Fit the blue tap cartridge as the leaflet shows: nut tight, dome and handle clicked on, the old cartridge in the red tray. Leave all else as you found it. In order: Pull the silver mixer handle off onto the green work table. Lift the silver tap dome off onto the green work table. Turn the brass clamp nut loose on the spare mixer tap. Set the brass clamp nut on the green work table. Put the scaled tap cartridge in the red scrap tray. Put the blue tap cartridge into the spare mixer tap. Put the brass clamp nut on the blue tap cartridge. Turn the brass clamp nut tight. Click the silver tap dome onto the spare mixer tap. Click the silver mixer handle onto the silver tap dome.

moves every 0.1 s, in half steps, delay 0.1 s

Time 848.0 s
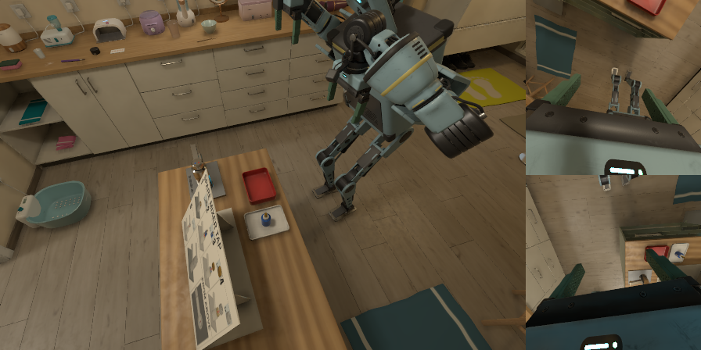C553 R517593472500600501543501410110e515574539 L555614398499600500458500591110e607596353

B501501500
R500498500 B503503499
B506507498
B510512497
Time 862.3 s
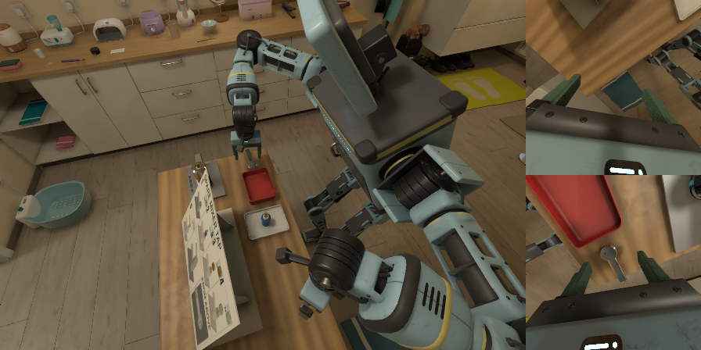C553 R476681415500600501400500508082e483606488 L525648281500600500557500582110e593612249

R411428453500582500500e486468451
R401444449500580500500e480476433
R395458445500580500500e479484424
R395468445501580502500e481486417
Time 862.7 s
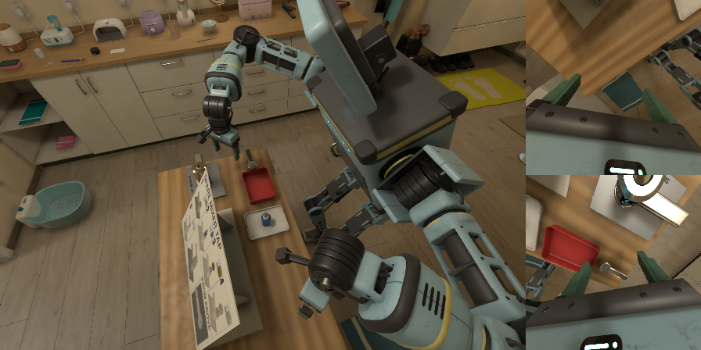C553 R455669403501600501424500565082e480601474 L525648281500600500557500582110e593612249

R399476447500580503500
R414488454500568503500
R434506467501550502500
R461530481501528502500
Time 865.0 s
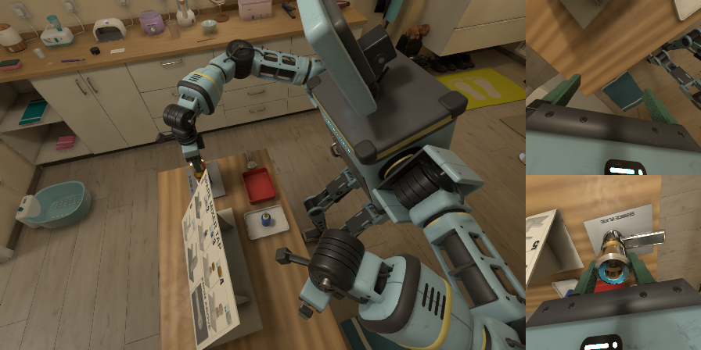C553 R435665393500600501469499595055e477602456 L525648281500600500557500582110e593612249

R531462525502514499500e513468535
R554488543500522500500e516472563
R570512555500528500500e519482580
R573540558500530500500e517500577
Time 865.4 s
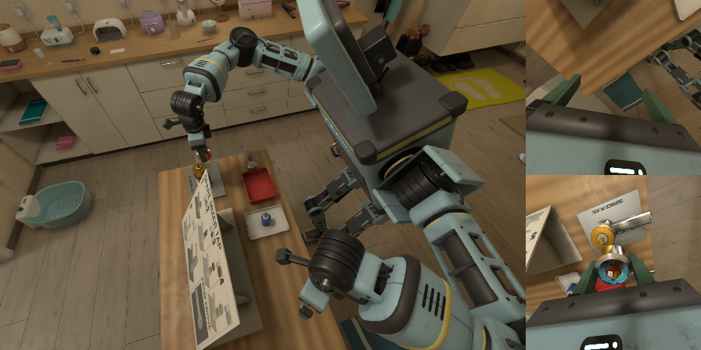C553 R446662401500600501484499599055e480596469 L525648281500600500557500582110e593612249

R566566553499530498500e514512567
R556584546500530497500
R546590539502530499500
R536598528500530500500
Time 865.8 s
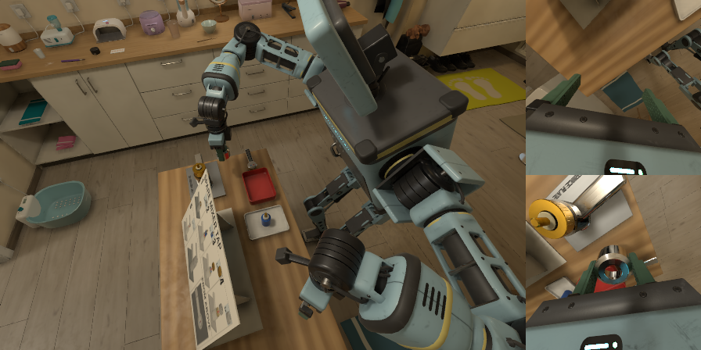C553 R458679412501600502507498600055e482601480 L525648281500600500557500582110e593612249

R524596519500530500500
R514586512500524500500
R506570505500518500500e491526492
R503552500
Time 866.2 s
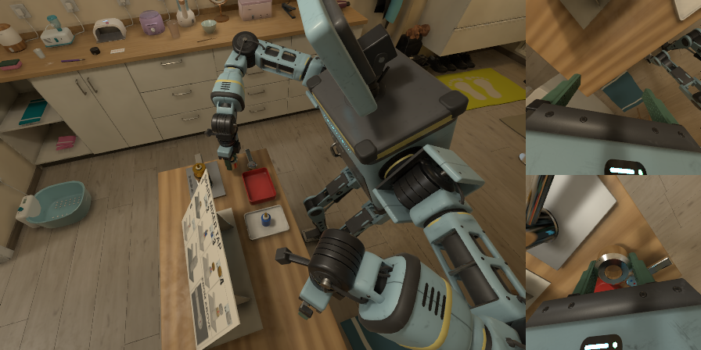C553 R462697415501600502526498597055e480609481 L525648281500600500557500582110e593612249

R500540500
R500526500
R500516500
hold
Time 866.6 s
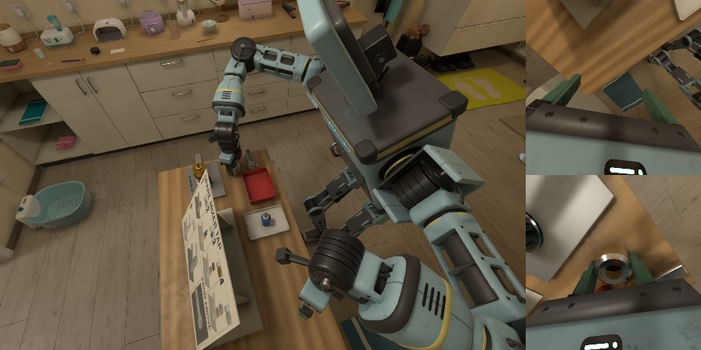C553 R462704415501600502527498596055e479612479 L525648281500600500557500582110e593612249

R500502500
hold
hold
R500502500500500500521
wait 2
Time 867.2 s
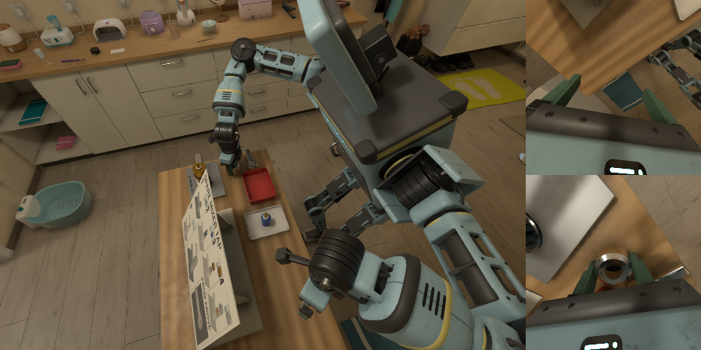C553 R462704415501600501527498596066e479612479 L525648281500600500557500582110e593612249

hold
R500494500
R500486500
R500472500
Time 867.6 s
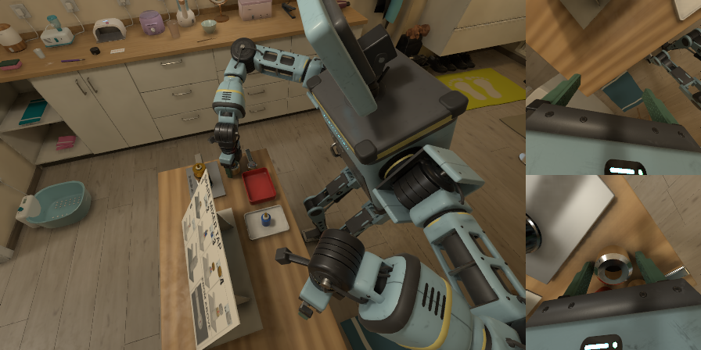C553 R462703415501600501527498596076e479612480 L525648281500600500557500582110e593612249

R500456500
R500440500500504500492
R499426498500510500500e513460511
R495412496500518500500e515450507
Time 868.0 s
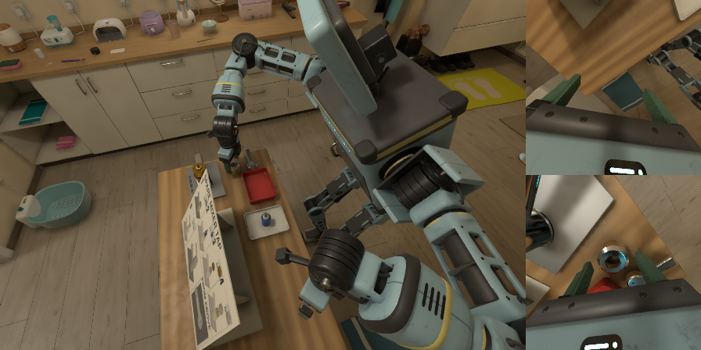C553 R462693415501600501529499596068e481605482 L525648281500600500557500582110e593612249

R492398493500526500500
R484398485500530500500
R469414475500530500500
R450434459500530500500
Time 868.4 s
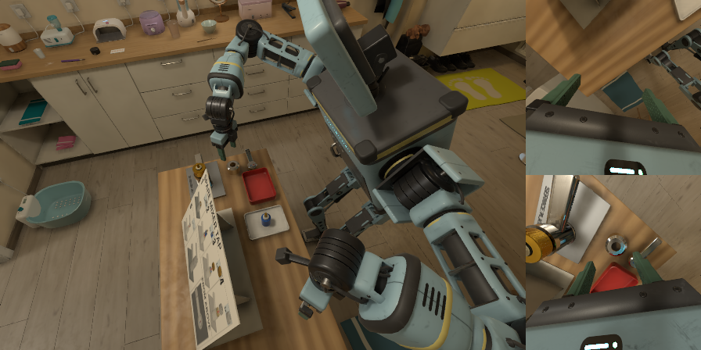C553 R459671412500600501547499588068e483596481 L525648281500600500557500582110e593612249

R431458444502530499500
R423480435502530499500
R423496435500532500500
R434510447500528503500
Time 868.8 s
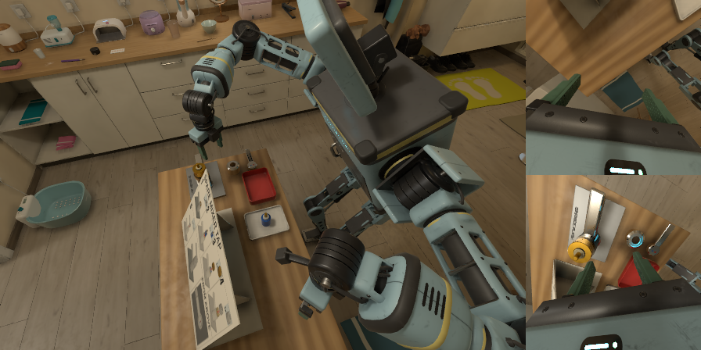C553 R444663400501600502566498575068e479596463 L525648281500600500557500582110e593612249

R450524462500520503500
R469536478500512503500
R486546491e493518480
R496546498
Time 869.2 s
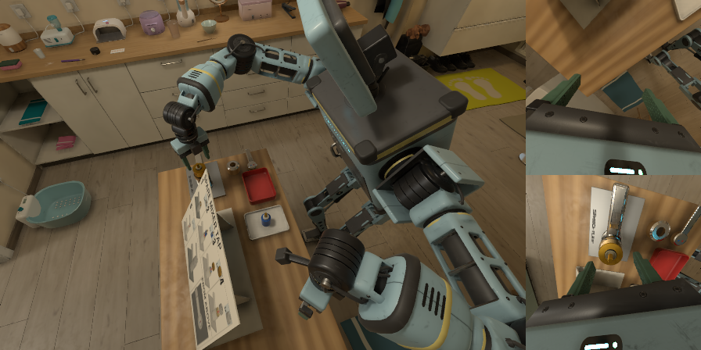C553 R435669392501600502576498565068e477601454 L525648281500600500557500582110e593612249

R500540500500500500500
R500532503
R498520501
R500510500498500501470
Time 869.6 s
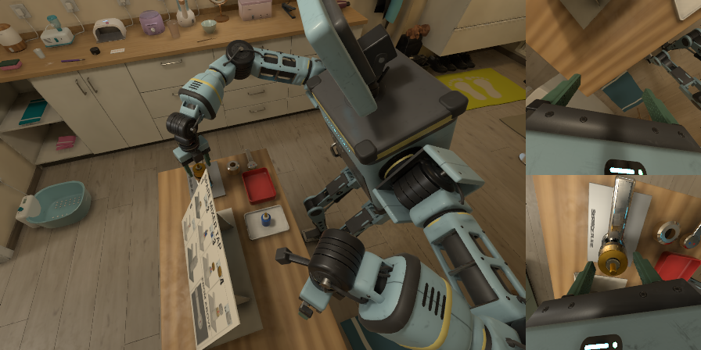C553 R435677392501600502576498565068e476604454 L525648281500600500557500582110e593612249

hold
R500502500500500500500
hold
hold
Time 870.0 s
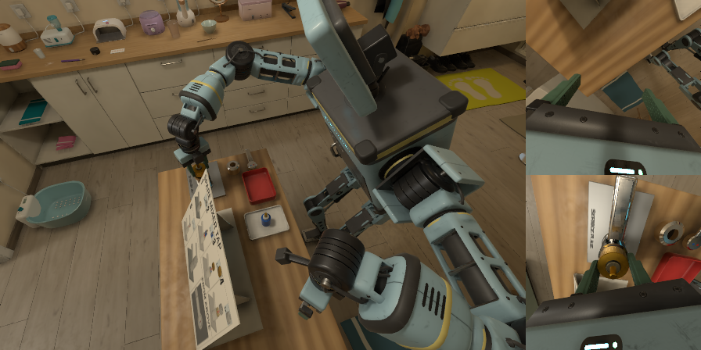C553 R435678392500600501576499565048e476604454 L525648281500600500557500582110e593612249

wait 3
R500500500502452499500
R500500500502402499500
R500500500500384497500
R500500500500384497500
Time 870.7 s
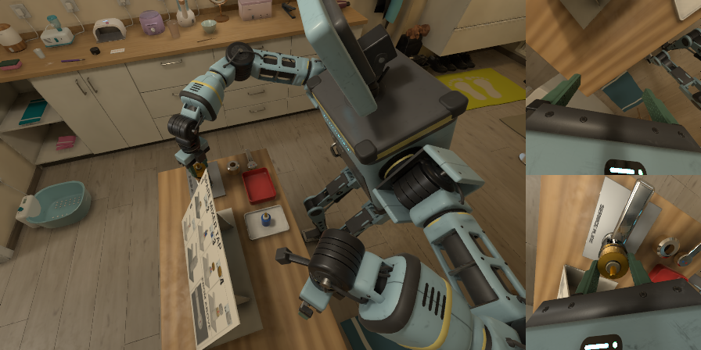C553 R435678392500600501538499592048e475606455 L525648281500600500557500582110e593612249

R500500500502384499500e498508501
R500500500502382499500
R500500500502382499500
R500500500502382499500
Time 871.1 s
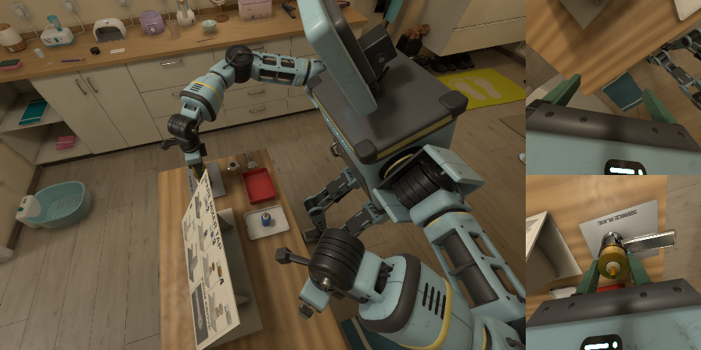C553 R435678392501600501452499588048e475609456 L525648281500600500557500582110e593612249

R500502497500384500500
R500502497500384500500e500502500
R500502497500382500500
R500502497502382499500
